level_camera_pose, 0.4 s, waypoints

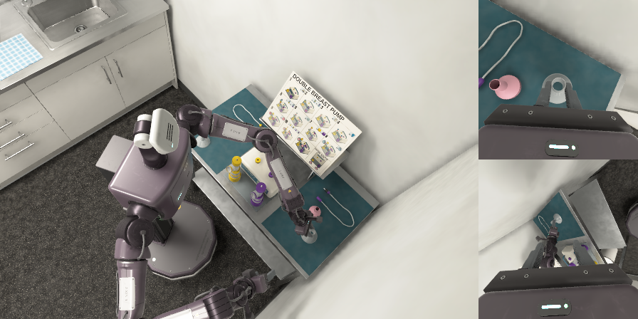R 176 1206 136, 56 72 41, -78 63 -3, 59. L 447 1493 363, 53 82 -21, -37 0 -93, 27. Base. Camera 1553, 6 90 44, 100 -7 0
R544802284556572541422563497059 L612873341553582479463500407027 B500500500

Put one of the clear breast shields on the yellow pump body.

R539801303554556563427568503099 L608854343539586466485469406025
